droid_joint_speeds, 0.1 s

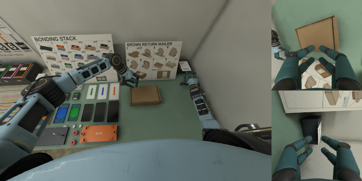R joints 2 22 11 64 -19 12 40, 580 -494 928, 96 -20 -18, 17 -4 98, 23, tips 19 -19 131, 19 20 131, -19 20 131, -19 -20 131. L joints 66 17 -81 71 93 -67 -58, 490 -46 1003, -14 -48 -87, 23 84 -50, 11, tips 19 14 131, 19 -13 131, -19 -14 131, -19 14 131. Torso joints 853. Base. Head -7 59. Camera 121 -10 1537, 51 -6 -86, -12 -99 0

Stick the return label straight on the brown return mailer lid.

[0.64, 0.11, -0.26, -0.81, -0.03, 0.26, 0.03, 0.79, 0.000, 0.000, 0.000, 0.000, 0.000, 0.000, 0.000, 0.000, 0.000, 0.000, 0.000, 0.000, 0.00, -0.01, 0.00, -0.03, 0.01, 0.00, -0.02, 0.90, 0.000, 0.000, 0.000, 0.000, 0.000, 0.000, 0.000, 0.000, 0.000, 0.000, 0.000, 0.000, 0.000, 0.000, 0.000, 0.00, 0.00, 0.00]
